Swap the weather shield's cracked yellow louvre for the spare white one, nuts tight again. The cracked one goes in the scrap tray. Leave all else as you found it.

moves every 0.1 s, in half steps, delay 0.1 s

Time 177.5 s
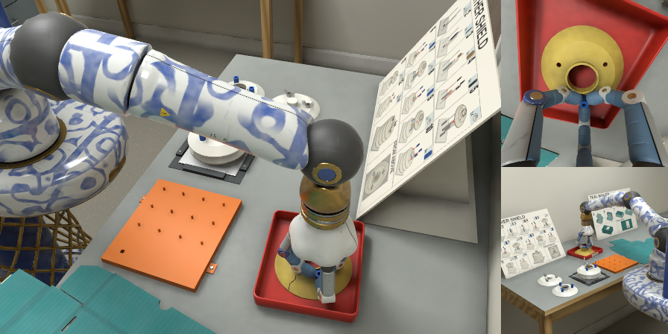C543 R520647349500600500590500456008t500488632i510506632m489506632e444562370

hold
hold
R500494500
R500486500
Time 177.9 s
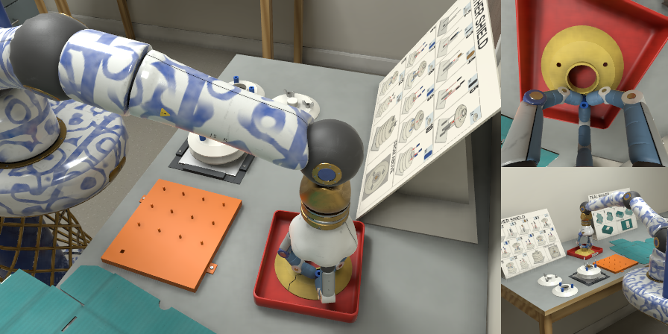C543 R519647349500600500590500456008t500488632i510506632m490506632e444562370

R499468501
R497452503
R494438508500504500500
R490434521500508500500
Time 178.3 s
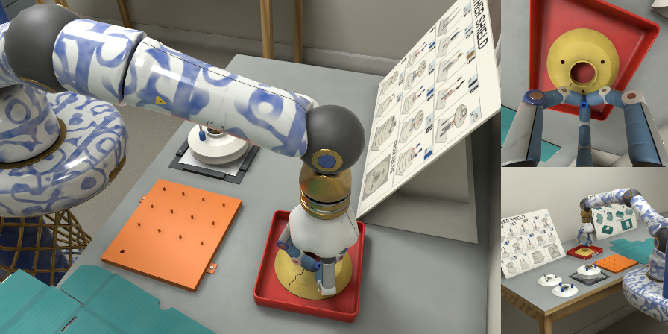C543 R519641350500600500590500456008t500488632i510506632m490506632e443559371

R481432544500514500500e473444515
R471438565500520500500e465432521
R463454587500528500500e460424531
R456472603501536501500e462424541
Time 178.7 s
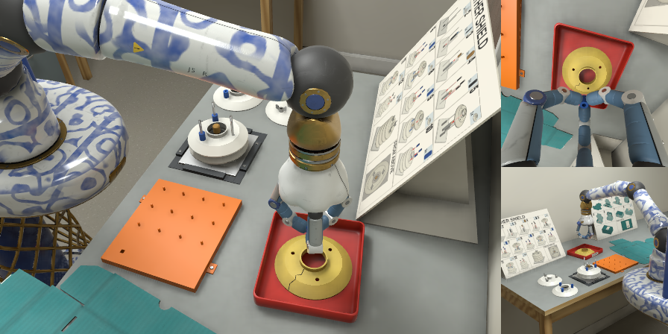C543 R515627358501600500585499447008t500488632i510506632m490506632e437547374

R451486610501544501500e464432546
R451496613501548501500
R451500613503550500500
R453500611503550500500
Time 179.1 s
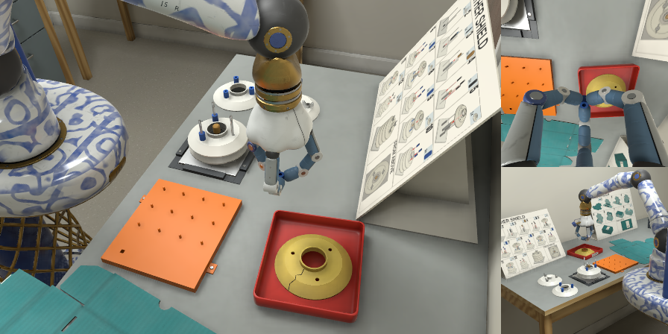C543 R506623381500600499565499424008t500488632i510506632m490506632e429531384

R451500610501548501500
R450500611501544501500
R451500610503540500500
R454500604503534500500
